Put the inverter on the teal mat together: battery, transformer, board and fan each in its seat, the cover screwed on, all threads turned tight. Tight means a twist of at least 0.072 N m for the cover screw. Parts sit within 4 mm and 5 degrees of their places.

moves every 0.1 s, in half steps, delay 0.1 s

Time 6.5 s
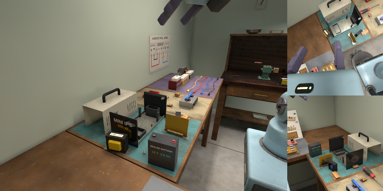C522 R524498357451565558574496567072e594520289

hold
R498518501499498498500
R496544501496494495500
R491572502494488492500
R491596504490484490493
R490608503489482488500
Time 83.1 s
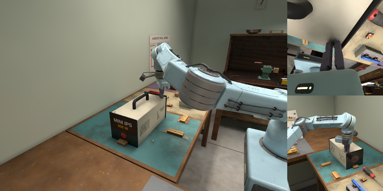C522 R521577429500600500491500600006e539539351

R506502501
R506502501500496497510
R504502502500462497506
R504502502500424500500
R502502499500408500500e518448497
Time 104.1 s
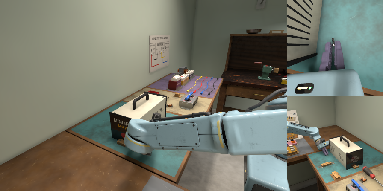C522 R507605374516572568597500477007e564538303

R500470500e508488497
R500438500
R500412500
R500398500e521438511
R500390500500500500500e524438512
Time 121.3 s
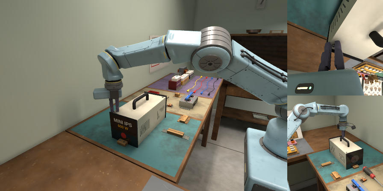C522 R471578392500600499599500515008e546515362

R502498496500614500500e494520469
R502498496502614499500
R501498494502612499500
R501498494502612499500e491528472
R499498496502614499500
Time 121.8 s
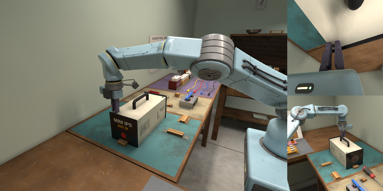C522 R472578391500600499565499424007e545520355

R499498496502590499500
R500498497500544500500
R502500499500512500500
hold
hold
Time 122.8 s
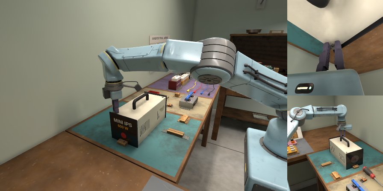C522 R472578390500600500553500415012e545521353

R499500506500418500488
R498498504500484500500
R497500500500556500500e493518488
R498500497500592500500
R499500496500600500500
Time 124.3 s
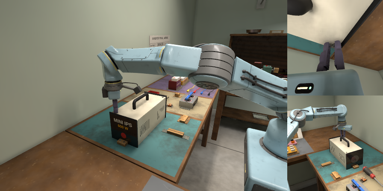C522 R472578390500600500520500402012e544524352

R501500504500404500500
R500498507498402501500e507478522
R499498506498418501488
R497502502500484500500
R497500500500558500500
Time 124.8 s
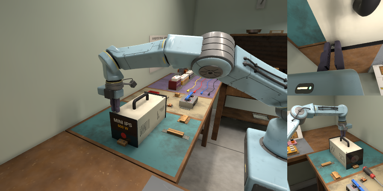C522 R472577391500600499588499452009e546518357

R499500496500592500500e491522479
R499500496500598500500
R499500496502600499500
R498502497502594499500e491530482
R498502497500558500500
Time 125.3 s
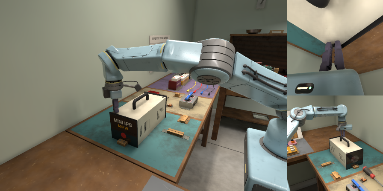C522 R472577390500600500533500406007e544523353

R499502498500520500500
R500502500
hold
R500500500500502500510
R500500497500502500506
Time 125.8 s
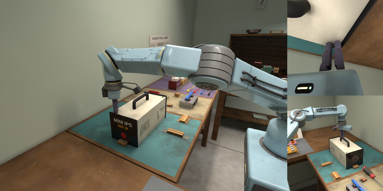C522 R472577390500600500508500400007e543525351

R501498494500500500500
R499494496
R500488497
R500472500
R503454500
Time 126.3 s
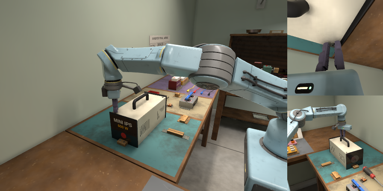C522 R472576389500600500507500400013e544525351

R507434500
R515422496500500500540e515466506
R530420497500500500540
R545428493500500500540
R556438490500500500540
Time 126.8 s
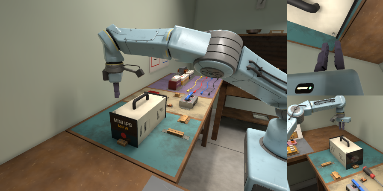C522 R475559389500600500507500400020e548516352

R558446491500500500540
R546460495
R533470497
R518486497
hold
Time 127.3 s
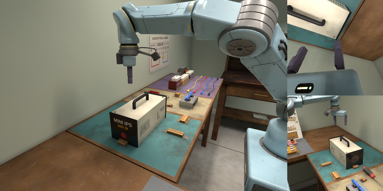C522 R488545387500600500507500400072e559502346

hold
hold
hold
R500500500
hold
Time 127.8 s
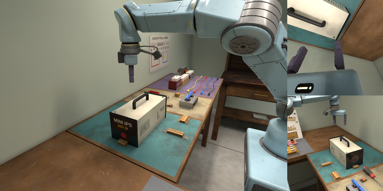C522 R489545387500600500507500400072e559502346

hold
hold
hold
hold
hold
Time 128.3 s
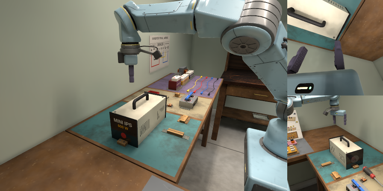C522 R489545387500600500507500400072e559502346

done
